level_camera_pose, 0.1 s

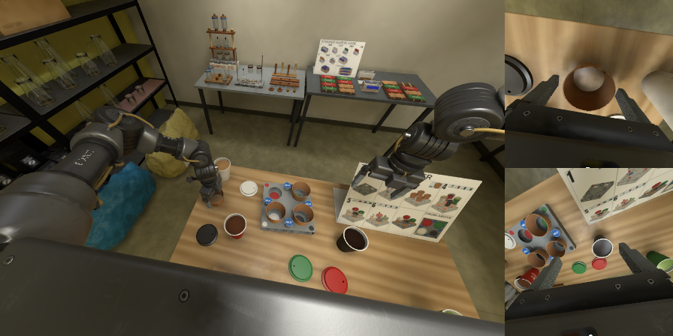R 387 467 270, 0 100 0, 93 0 -36, 106. L -181 727 386, 0 100 0, 32 0 95, 106. Base. Camera 777, 0 80 61, 100 0 0
R597617318500600500593500464106 L455682347500600500532500595106 B500500500

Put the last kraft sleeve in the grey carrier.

L455682347500600500532500595081
